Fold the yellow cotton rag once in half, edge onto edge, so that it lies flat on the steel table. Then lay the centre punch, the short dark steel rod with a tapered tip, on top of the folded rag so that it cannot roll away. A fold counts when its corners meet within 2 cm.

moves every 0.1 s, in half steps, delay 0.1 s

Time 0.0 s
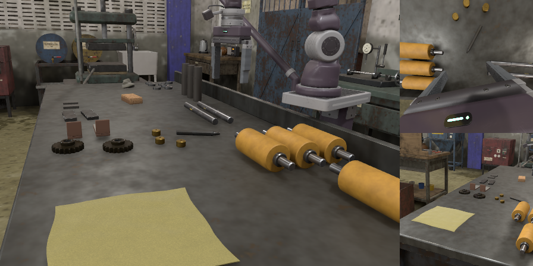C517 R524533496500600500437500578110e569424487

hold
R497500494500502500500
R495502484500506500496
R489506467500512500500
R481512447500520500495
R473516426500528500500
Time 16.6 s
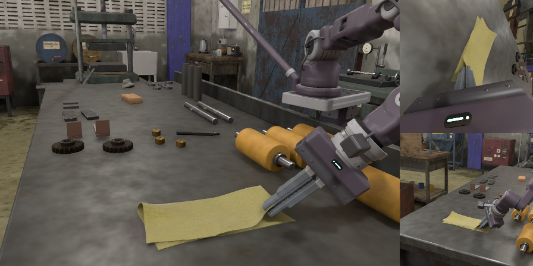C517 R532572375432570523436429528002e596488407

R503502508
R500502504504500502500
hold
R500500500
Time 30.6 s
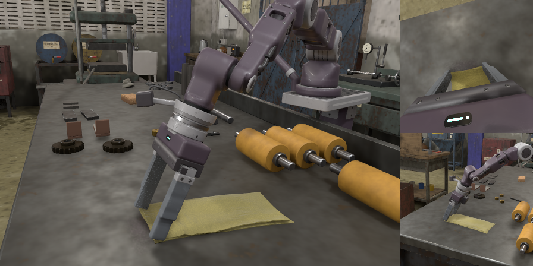C517 R482574366463591483460500592091e548488417

R509504483
R507504485
R505502490498500498500
R501500494
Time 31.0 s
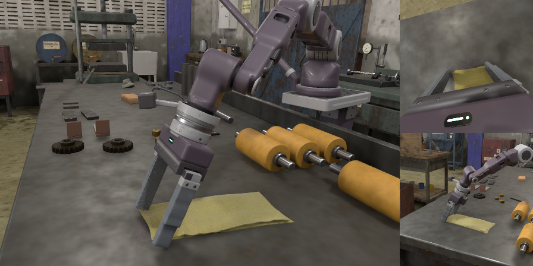C517 R483574363462591484460500592102e548490417

R502484498
R502468498
R500468500
hold
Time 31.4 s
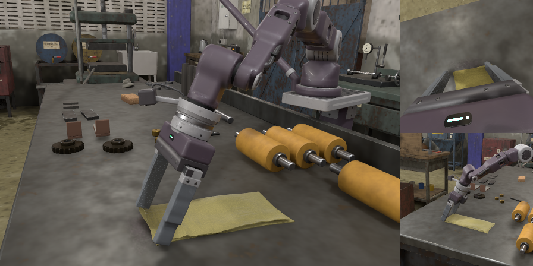C517 R484570363463591483460501592102e548487417

hold
hold
R500490502
R500478504
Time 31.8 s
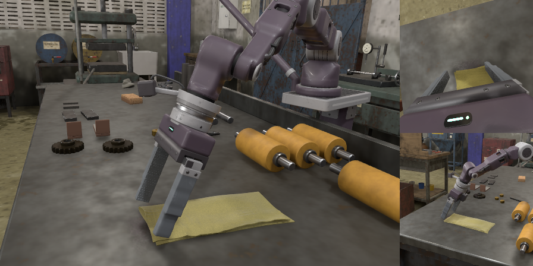C517 R483569363463591483460501592102e548486417

R501454510500502498500
R504436518502504496500
R505416536501508494500
R507412554501510492494
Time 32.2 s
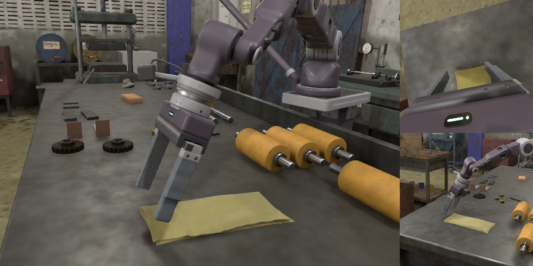C517 R484560365464592484462502592102e549477420

R507424582503510490500
R511450601503512490488
R513474617503512490500
R515490623503512488495
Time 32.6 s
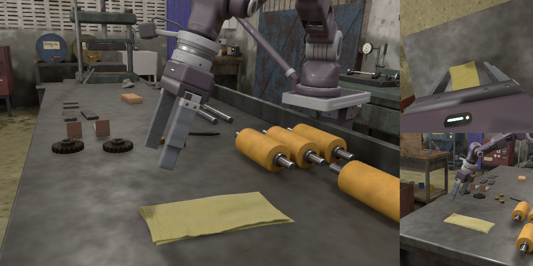C517 R486548380468594487468503595090e550460429

R513498627505512488500
R515502627505512488494
R515502625505512490500
R513502627505512490495
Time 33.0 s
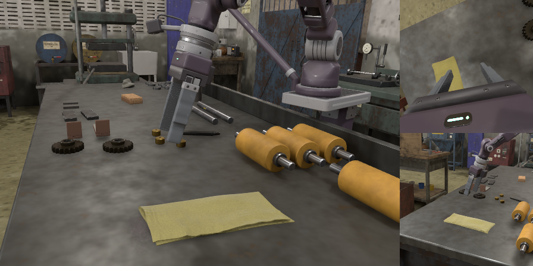C517 R488547403474596490475504597079e550449440

R513502625503512488500
R515502625503512488495
R515502625503512488500
R515500625505512490494
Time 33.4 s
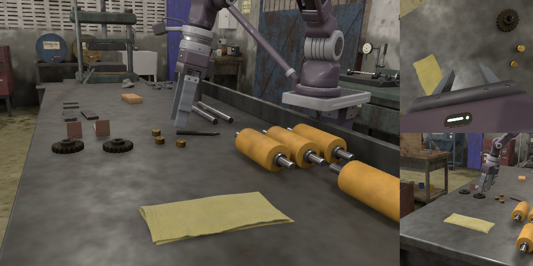C517 R491547426480598493483504598069e548442452

R513502625505512490500
R515502623505512488495
R513502625503512488500
R515500623503512488495
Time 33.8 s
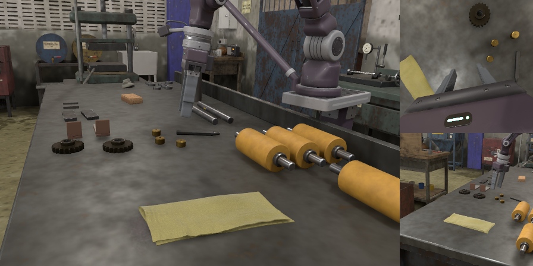C517 R494547449487599496491503599058e546438463

R515502625505512490500
R515506623505512490496
R513516617503510490500
R512530609503510490500
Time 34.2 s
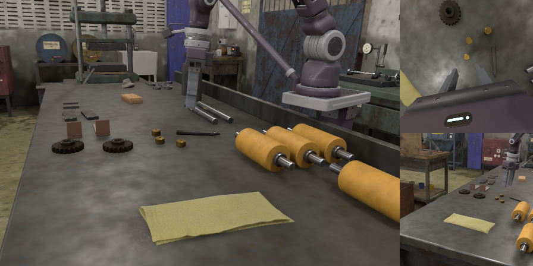C517 R496548472493600498498502600049e543436474

R511548595503508492500
R509562581503508494500
R508570564503506494500
R506570548502504496497
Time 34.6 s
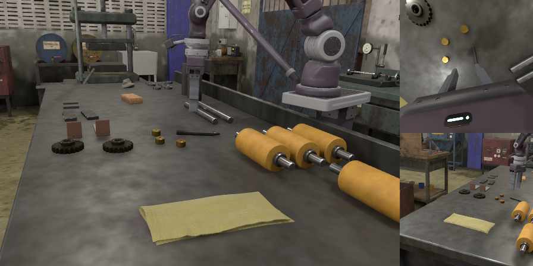C517 R498557489498600499503501600049e535442482

R503554530502502498500
R502536518
R501516508
R500506502
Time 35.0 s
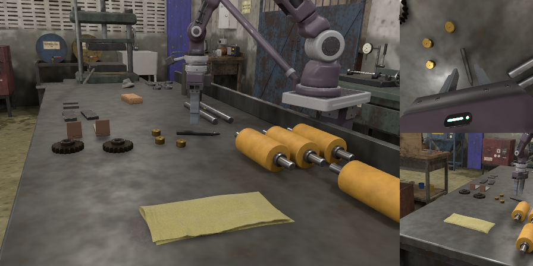C517 R499566495500600500505500600046e529447484

hold
hold
hold
hold
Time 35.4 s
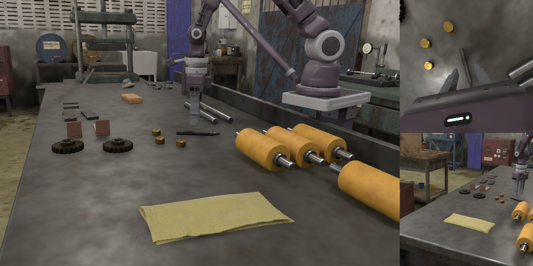C517 R499567495500600500505500600046e529447483

R502508498
R502516496
R504532496
R504540496500500500484
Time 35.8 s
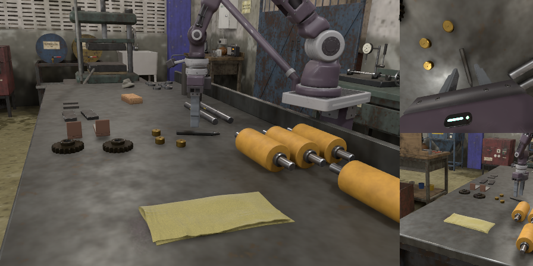C517 R499569494500600500505500600046e527448483

R506540495
R502528498
R500514498
R500506500
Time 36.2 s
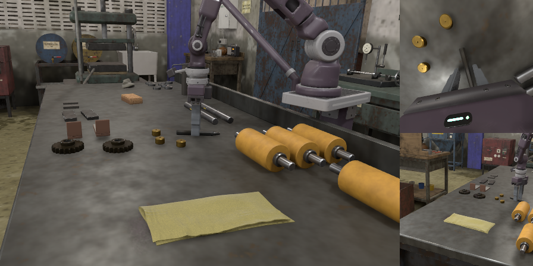C517 R500575494500600500505500600030e524452482

hold
R500500500500500500470
hold
hold
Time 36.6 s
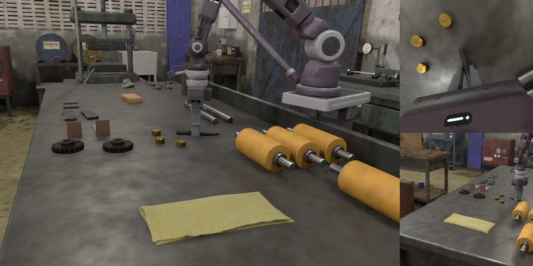C517 R500576494500600500505500600014e524452482

hold
hold
hold
hold
